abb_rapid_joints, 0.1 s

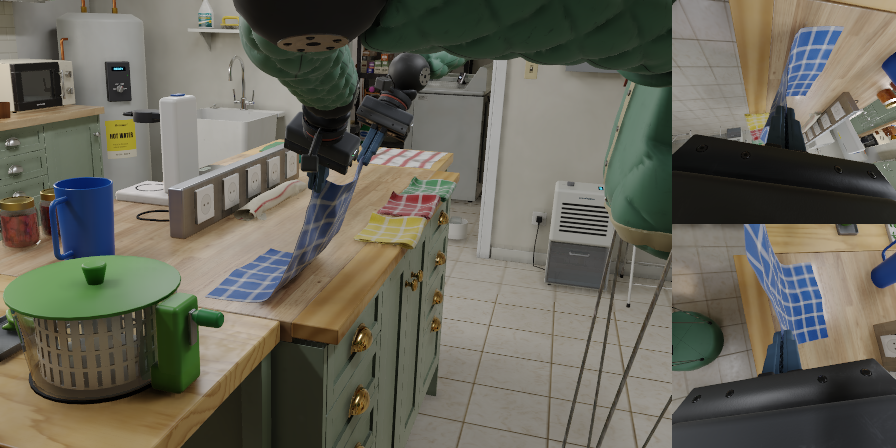R joints 107 63 -122 131 79 -37 -25, 631 -185 1146, 29 52 -81, 94 -1 33, 2. L joints 98 54 -111 131 71 -42 -12, 634 87 1150, 28 -52 -81, 94 -1 33, 2. Torso joints 857. Base. Camera 250 1111 1400, 31 -91 -28, -94 -33 2
T_ROB_R: MoveAbsJ [107.2,63.4,-121.5,131.0,79.1,-36.7,-25.2], vmax, fine, tool0;
T_ROB_R: g_MoveTo 1.8;
T_ROB_L: MoveAbsJ [98.5,53.7,-110.8,130.5,71.1,-41.7,-12.0], vmax, fine, tool0;
T_ROB_L: g_MoveTo 1.8;
Set_torso [857.4];
Set_base [0.0,0.0,0.0];

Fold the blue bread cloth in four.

T_ROB_R: MoveAbsJ [110.2,61.8,-119.6,127.6,95.1,-42.3,-32.4], vmax, fine, tool0;
T_ROB_R: g_MoveTo 0.0;
T_ROB_L: MoveAbsJ [101.8,52.8,-109.2,127.1,87.8,-44.6,-19.8], vmax, fine, tool0;
T_ROB_L: g_MoveTo 0.0;
Set_base [-0.1,0.2,0.0];
